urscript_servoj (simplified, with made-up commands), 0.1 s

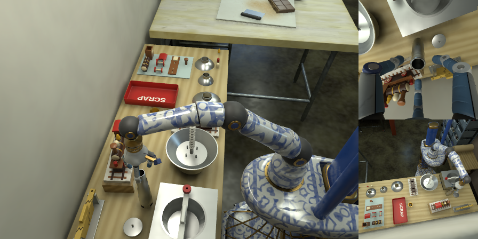R joints -10 47 5 54 -4 80 -28, 639 129 276, 0 0 -100, 74 67 0, 68, tips 0 -42 146, 37 21 147, -37 21 147. Torso joints 582. Base. Camera 391 683 1212, 11 -66 -74, -99 -15 -1
servoj([-0.1746, 0.8128, 0.0930, 0.9352, -0.0645, 1.3985, -0.4873])
rq_move(132)
set_thumb([0.000, -0.042, 0.146])
set_index([0.037, 0.021, 0.147])
set_middle([-0.037, 0.021, 0.147])
set_torso([0.582])
set_base([0.000, 0.000, 0.0000])

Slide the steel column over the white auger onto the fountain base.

servoj([-0.1721, 0.8368, 0.0917, 1.0345, -0.0670, 1.2744, -0.4831])
rq_move(138)
set_thumb([0.000, -0.040, 0.146])
set_index([0.036, 0.021, 0.147])
set_middle([-0.036, 0.021, 0.147])
set_base([0.000, 0.000, -0.0001])
